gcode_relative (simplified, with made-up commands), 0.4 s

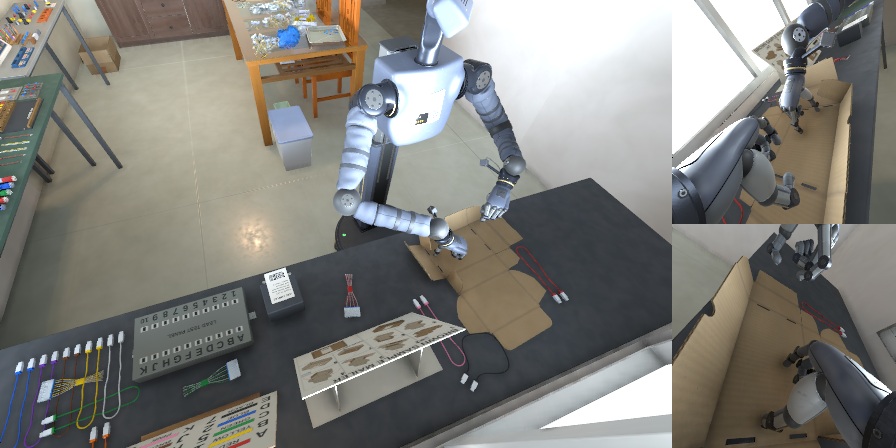R 492 -54 16, 0 2 -100, 35 94 2, 54, tips 17 -3 124, 16 88 125, 6 44 72, -10 41 63, -22 40 57. L 443 107 99, 7 -26 -96, -61 75 -25, 29, tips 16 -17 108, 16 -77 107, 7 -44 74, -10 -40 66, -21 -39 60. Base. Camera 848 -732 1012, -54 28 -80, 44 90 2

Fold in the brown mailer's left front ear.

T1 G91 G1 X-0.3 Y0.2 Z0.8 A0.0 B0.0 C0.0 S38.8
T1 M100 (index) 0.0 -1.1 0.0
T1 M100 (middle) 0.0 0.0 -1.1
T2 G91 G1 X-39.3 Y22.5 Z-0.5 A-10.5 B-3.3 C12.1 S29.7
T2 M100 (middle) -1.2 0.0 -0.3
